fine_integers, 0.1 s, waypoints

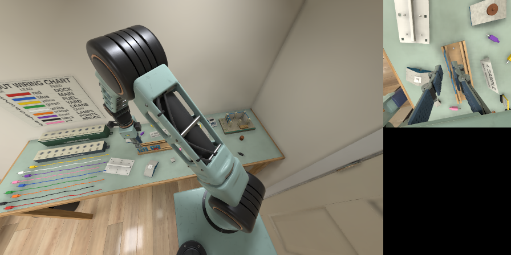R 418 337 113, 0 0 -100, 100 -1 0, 24. Base. Head -11 52. Camera -7 120 740, 60 -12 -79, -20 -98 0
41835,33723,11331,-22270,-22141,-78,2403,0,0,0,-1999,9073

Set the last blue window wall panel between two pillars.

41796,33678,7893,-22390,-22082,-18,2402,-16,-3,-1,-1906,9073
